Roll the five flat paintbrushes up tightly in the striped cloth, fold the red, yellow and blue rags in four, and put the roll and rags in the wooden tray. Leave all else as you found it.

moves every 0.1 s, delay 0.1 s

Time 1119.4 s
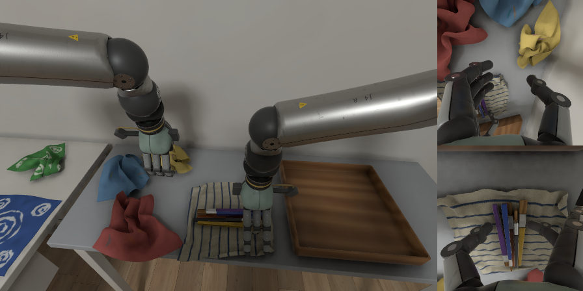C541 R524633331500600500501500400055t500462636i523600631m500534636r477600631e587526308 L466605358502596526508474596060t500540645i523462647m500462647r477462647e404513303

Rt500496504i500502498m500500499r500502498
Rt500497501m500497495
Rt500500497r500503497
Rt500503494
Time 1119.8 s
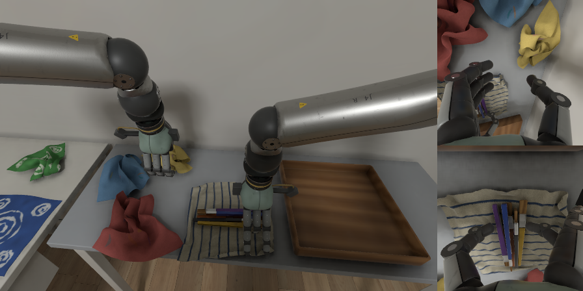C541 R524633331500600500501500400051t500464634i523600632m500532633r477599632e587526308 L466605358502596526508474596060t500540645i523462647m500462647r477462647e404513303

Rt500501499i500502498m500499500r500502498
Rt500500499i500503497m500500499r500503497
Rt500501500m500499500
Rt500500501i500502498m500497499r500503498
Rt500500499i500503497m500501500r500504496
Rt500501499i500503498m500501500
Ri500503498
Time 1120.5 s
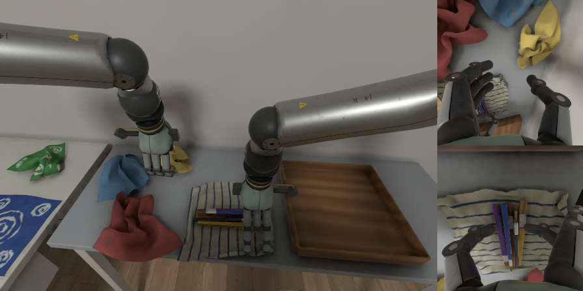C541 R524633331500600500501500400046t500466631i523598633m500530630r477600631e587526308 L466605358502596526508474596060t500540645i523462647m500462647r477462647e404513303

Rt500501499i500504496
Ri500502498
Ri500503497
Ri500503497
Ri500504496
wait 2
Rt500496504m500504504
Rt500495506m500506507
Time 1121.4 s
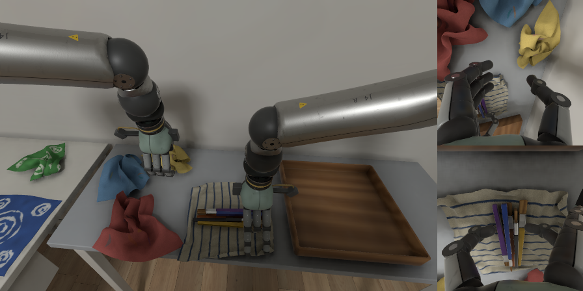C541 R524633331500600500501500400046t500467629i523600632m500531631r477603629e587526308 L466605358502596526508474596060t500540645i523462647m500462647r477462647e404513303

hold
hold
hold
hold
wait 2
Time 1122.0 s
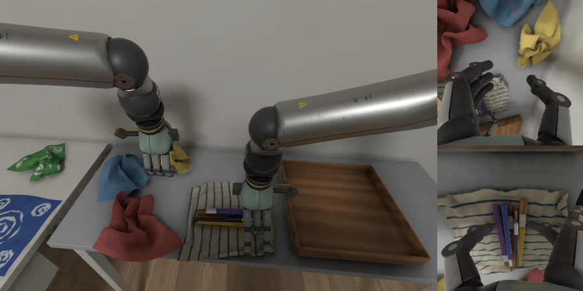C541 R524633331500600500501500400058t500462636i523600632m500537637r477603629e587526308 L466605358502596526508474596060t500540645i523462647m500462647r477462647e404513303

R500498499t500499500
R500496499
R500492499
R501489499
R501486499
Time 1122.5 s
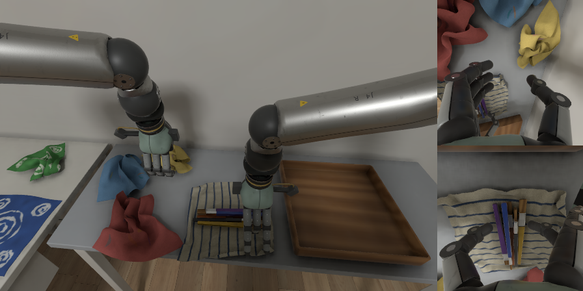C541 R524632331500600500501500400058t500461636i523600632m500537637r477603629e587526308 L466605358502596526508474596060t500540645i523462647m500462647r477462647e404513303

R500484499
R500483499
R501483499e499489495
R500484499
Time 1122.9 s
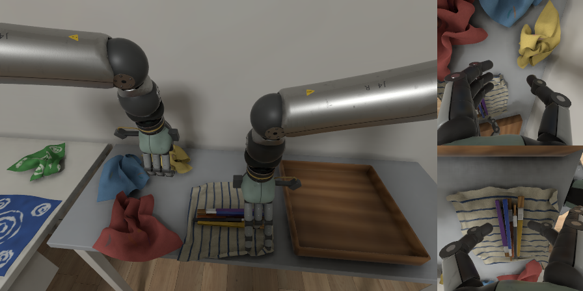C541 R524625331500600500501500400058t500461636i523600632m500537637r477603629e588522306 L466605358502596526508474596060t500540645i523462647m500462647r477462647e404513303

R500486499
R500490499
hold
hold
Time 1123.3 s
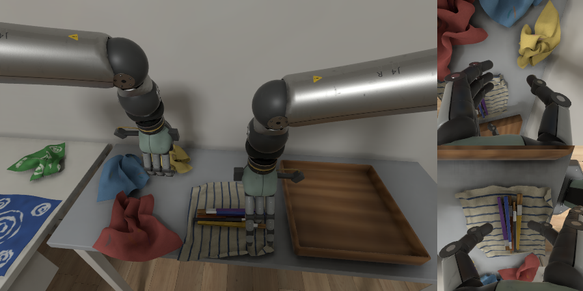C541 R524619331500600500501500400058t500461636i523600632m500537637r477603629e589518304 L466604358502596526508474596060t500540645i523462647m500462647r477462647e404513303

R501499499
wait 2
Ri500502498
Rt500495504i500499501m500505503r500496503
Rt500483509i500490507m500517508r500487510
Rt500473510i500481512m500528509r500478515
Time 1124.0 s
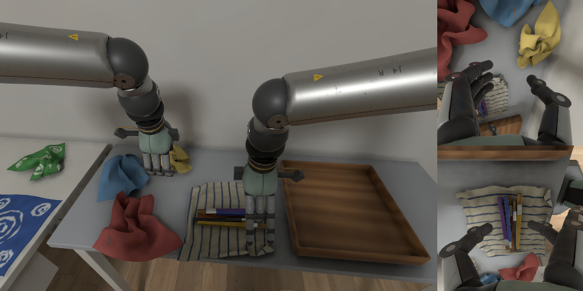C541 R524619331500600500501500400061t500460636i523599632m500538638r477602629e589518304 L466604358502596526508474596060t500540645i523462647m500462647r477462647e404513303

Rt500472506i500482511m500526506r500476514
Ri500484508
Rm500509500
Rt500494499m500505499
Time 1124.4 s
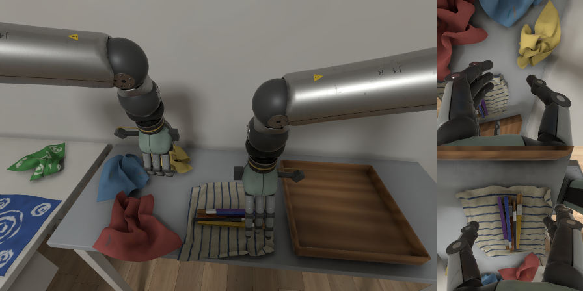C541 R524619331500600500501500400121t500430646i523580645m500569647r477577645e589518304 L466605358502596526508474596060t500540645i523462647m500462647r477462647e404513303

Rt500496499
B499500500
B491500500
B477500500
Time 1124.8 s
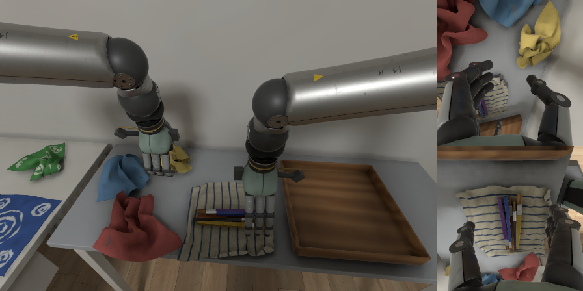C541 R524619331500600500501500400126t500425645i523574647m500574646r477575646e589518304 L466605358502596526508474596060t500540645i523462647m500462647r477462647e404513303

R500498496 B462500500
B451500501
B445500501
B445500501
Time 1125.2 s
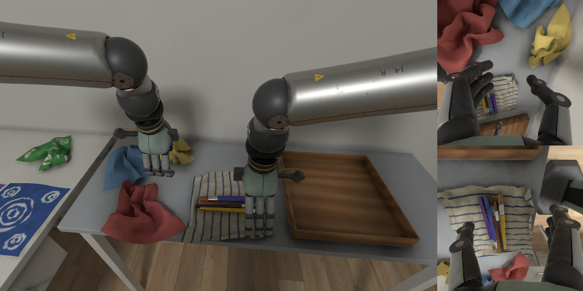C541 R524619330500600500501500400126t500424645i523574647m500574646r477574646e589517303 L466604357502597526508474596060t500540645i523462647m500462647r477462647e404513301

B451500500
B464500500
B478500500
hold
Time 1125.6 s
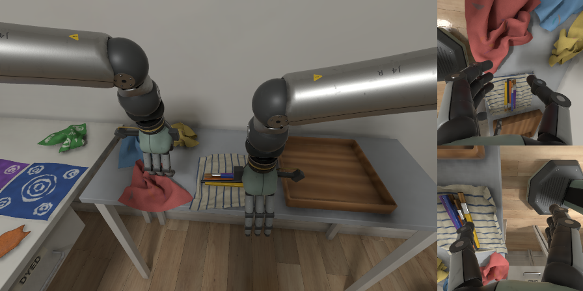C540 R524619332500600501501501400126t500424645i523574647m500574646r477574646e589518306 L466604359502596527508473596060t500540645i523462647m500462647r477462647e405514305

hold
hold
hold
hold
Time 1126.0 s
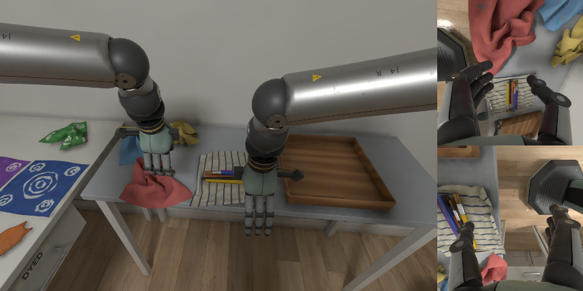C541 R524620331500600500501500400126t500424645i523574647m500574646r477574646e588518303 L466605359502597526508474596060t500540645i523462647m500462647r477462647e405514303

hold
hold
hold
hold
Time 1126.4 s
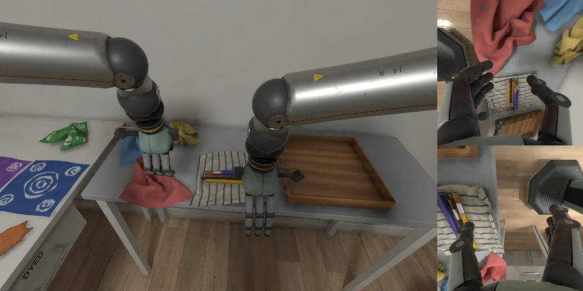C541 R524619332500600500501500400126t500424645i523574647m500574646r477574646e589518304 L466604359502596526508474596060t500540645i523462647m500462647r477462647e404513303

hold
R501499501t500503500i500497500m500496500r500496500 L502500499t500503500i500497500m500497500r500497500
R502500505t500507500i500493500m500493500r500493500 L505502500499500500500
R503501510t500509500i500491500m500491500r500491500 L510505503498499500500
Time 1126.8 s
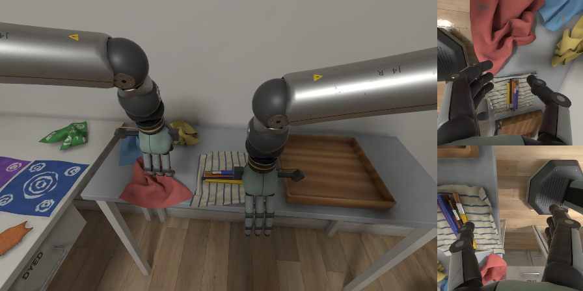C541 R524619332500600500501500400126t500425645i523573647m500573646r477573646e589518304 L466605359502596526508474596060t500540645i523462647m500462647r477462647e405513303

R503502515t500510500i500490500m500490500r500490500 L514508505497498500500
R504503520t500510500i500490500m500490500r500490500 L517511505496498500500
R505503522t500508500i500490500m500489500r500489500 L518511505495499500500
R505503523t500507500i500490500m500489500r500489500 L519512506495499501500
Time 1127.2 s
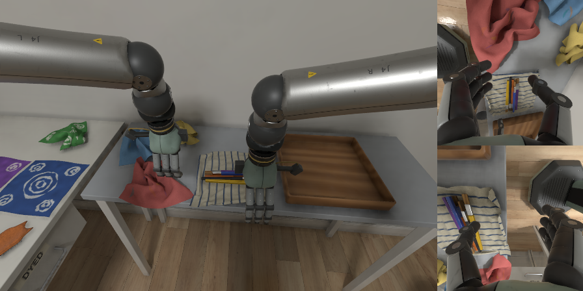C541 R525620338500600500501500400106t500436645i523561647m500560647r477561647e587519305 L472608360501598522506478597065t500542645i523460647m500460647r477460647e411515308

R504502523t500506499i500489499m500489500r500489500 L520512506495498501500
R505502523t500507499i500490499m500495500r500495500 L520512506495498500500
R505503522t500508500i500496500m500495500r500495500 L519512506496498500500
R504503523t500508500i500497500 L519512506496498500500
